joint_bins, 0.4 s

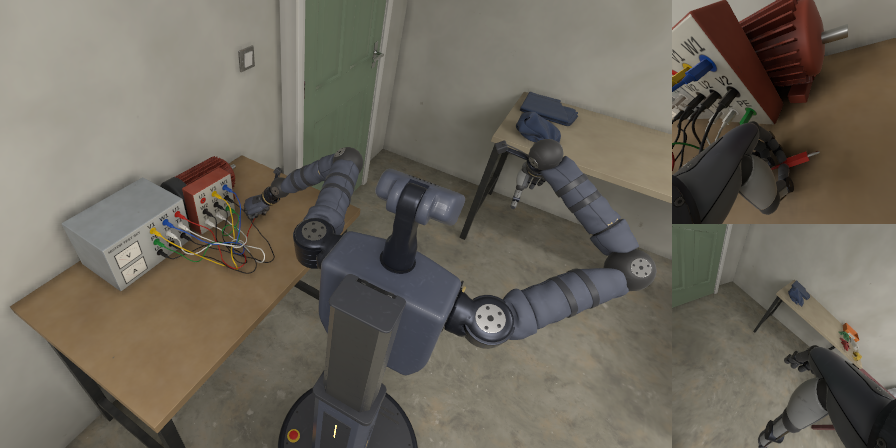R joints 118 47 -78 106 -94 97 -122, 506 -186 397, 0 0 -100, 100 0 0, 96, tips 15 -12 123, 21 106 124, 4 106 125, -13 107 122, -28 104 102. L joints 99 11 127 94 67 13 -141, 365 665 -4, 19 11 -98, 51 -86 0, 0, tips 17 -38 105, 19 -53 107, 7 -43 70, -10 -40 62, -21 -39 56. Torso joints 657. Base. Camera -583 -149 1107, 66 32 -68, 49 -87 7

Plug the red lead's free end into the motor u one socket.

128 128 128 128 128 128 128 255 128 128 128 128 128 128 128 128 128 128 128 128 128 128 128 141 112 106 142 117 151 141 1 128 129 128 128 127 128 128 128 125 128 128 126 128 128 126 128 128 128 128
